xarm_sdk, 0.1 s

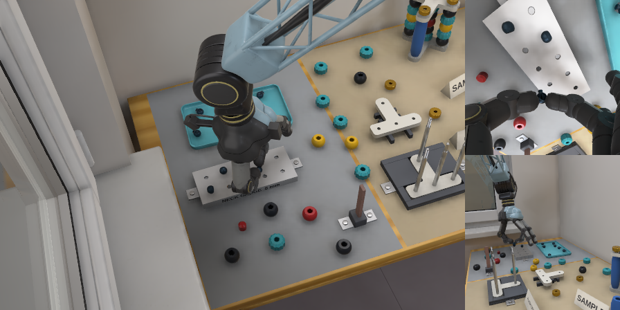R 600 354 842, 6 -16 -99, 87 -48 13, 7, tips 0 -17 158, 30 94 177, 0 14 161, -30 95 176. Base. Camera -47 462 1715, 62 -6 -78, -19 -98 -8
arm.set_servo_cartesian([600.4, 354.1, 842.4, 172.5, 6.1, 60.0])
arm.set_gripper_position(40)
arm.move_thumb(0.0, -16.9, 158.1)
arm.move_index(30.3, 94.1, 176.6)
arm.move_middle(0.0, 13.6, 160.9)
arm.move_ring(-30.3, 95.2, 175.7)
base.move(0.0, 0.0, 0.0)

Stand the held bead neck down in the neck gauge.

arm.set_servo_cartesian([609.0, 370.9, 823.2, 172.5, 11.3, 47.0])
arm.set_gripper_position(0)
arm.move_thumb(0.0, -9.6, 153.2)
arm.move_index(30.3, 94.1, 176.7)
arm.move_middle(0.0, 0.8, 153.3)
arm.move_ring(-30.3, 95.0, 175.8)
base.move(-0.2, 0.0, 0.0)
